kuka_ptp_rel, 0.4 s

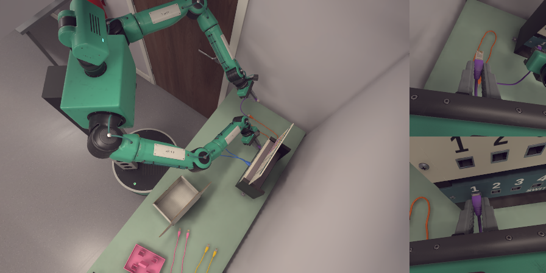R joints 59 8 -88 51 16 -74 -78, 789 -147 100, 57 -48 -67, -63 -78 1, 13. L joints 94 26 -125 85 45 -26 -109, 765 95 244, 63 -32 -71, -46 -89 0, 13. Torso joints 840. Base. Camera 390 -557 1396, 6 35 -93, 100 -7 4

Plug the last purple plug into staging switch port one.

R: PTP_REL {A1 0.00, A2 0.10, A3 -0.01, A4 0.25, A5 -0.04, A6 -0.14, A7 0.08}
R: GRIP(26.2)
L: PTP_REL {A1 0.01, A2 0.10, A3 0.07, A4 0.18, A5 -0.17, A6 -0.11, A7 0.10}
L: GRIP(0.2)
